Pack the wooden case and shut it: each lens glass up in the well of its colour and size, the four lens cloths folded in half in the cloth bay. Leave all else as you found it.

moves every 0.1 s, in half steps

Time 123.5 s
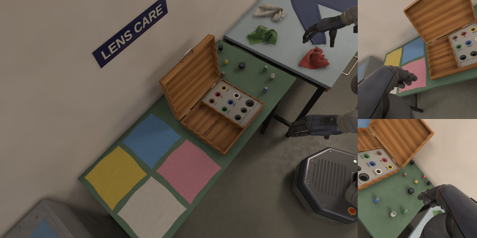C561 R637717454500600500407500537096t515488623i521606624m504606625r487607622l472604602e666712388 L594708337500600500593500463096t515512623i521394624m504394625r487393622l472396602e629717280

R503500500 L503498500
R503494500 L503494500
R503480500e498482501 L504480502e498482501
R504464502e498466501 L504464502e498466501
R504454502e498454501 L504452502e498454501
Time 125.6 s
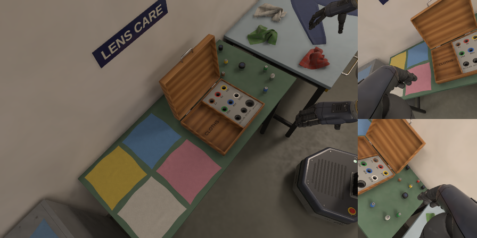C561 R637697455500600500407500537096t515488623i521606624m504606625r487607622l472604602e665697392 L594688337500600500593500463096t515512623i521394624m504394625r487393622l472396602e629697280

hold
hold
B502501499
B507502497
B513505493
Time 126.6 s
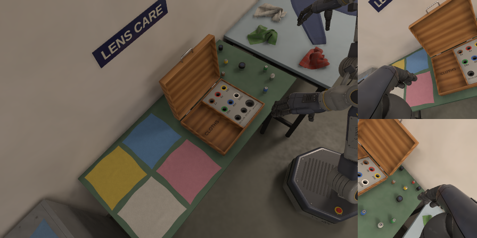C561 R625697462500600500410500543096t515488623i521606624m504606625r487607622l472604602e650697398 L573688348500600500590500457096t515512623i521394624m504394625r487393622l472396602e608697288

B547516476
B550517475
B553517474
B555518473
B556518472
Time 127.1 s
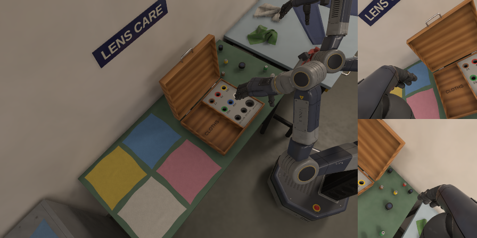C561 R607697475500600500415500552096t515488623i521606624m504606625r487607622l472604602e626697408 L544688367500600500585500448096t515512623i521394624m504394625r487393622l472396602e573697303

B555518472
B554518473
B553518473
B550517475
B547516477
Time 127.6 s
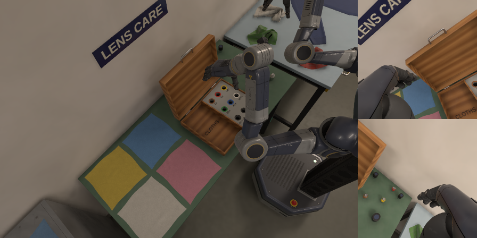C561 R590697490500600500420500560096t515488623i521606624m504606625r487607622l472604602e602696422 L517688388500600500580500440096t515512623i521394624m504394625r487393622l472396602e539697323

B543514479
B538513480
B532511483
B526509487
B520507490
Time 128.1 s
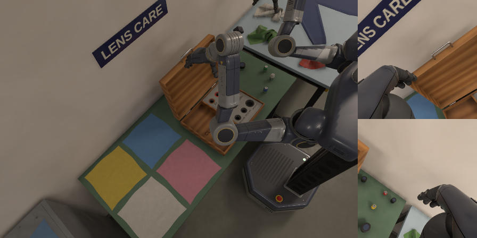C561 R580697501500600500424500565096t515488623i521606624m504606625r487607622l472604602e587696432 L501688404500600500576500435096t515512623i521394624m504394625r487393622l472396602e517697338

B514505493
B507502496
hold
hold
hold
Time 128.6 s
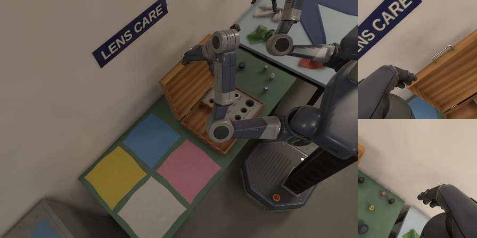C561 R580697502500600500425500566096t515488623i521606624m504606625r487607622l472604602e585696435 L500688406500600500575500434096t515512623i521394624m504394625r487393622l472396602e513697341

hold
hold
hold
Rr500498500 L504498499
Ri501500500m501500500r500475500l501490505
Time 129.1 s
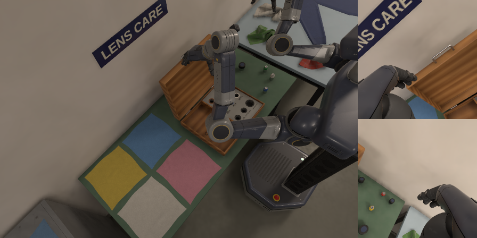C561 R579697503500600500425500566096t515488623i521606624m504606625r487605622l472604602e585697435 L499688406500600500575500434096t515512623i521394624m504394625r487393622l472396602e513697341

Ri502500500m502500500r501445484l504460505
Ri502500500r502441459l507438483
Rr502463446l506449456
Rr501488463l503476456
Rr501499485l500498474
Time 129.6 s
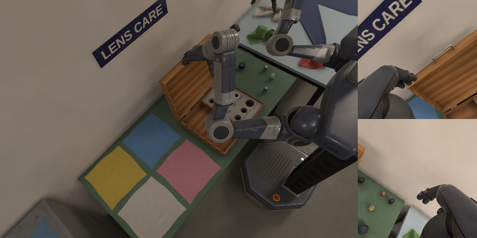C561 R579697503500600500425500566096t515488623i523606624m506606625r490540569l479538565e585696435 L499688406500600500575500434096t515512623i521394624m504394625r487393622l472396602e513697341

Rr501500496l500500494
R504498499l501500498
R506498500r500500499l501500498
R510496505504502499500l501500498
R516492512507502499500l500501499e502508514
R523490517511504498500e503518524
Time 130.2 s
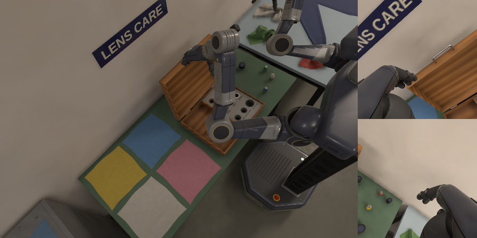C561 R581696504501600503426499567096t515488623i523606624m506606625r490540566l479538560e585697436 L499688406500600500575500434096t515512623i521394624m504394625r487393622l472396602e513697341

R530488522516504497500e504520529
R535484525517506496500e505522530
R541478528522506494500e509522537
R545476530525506492500e512526545
R549474529528506489500e515530548
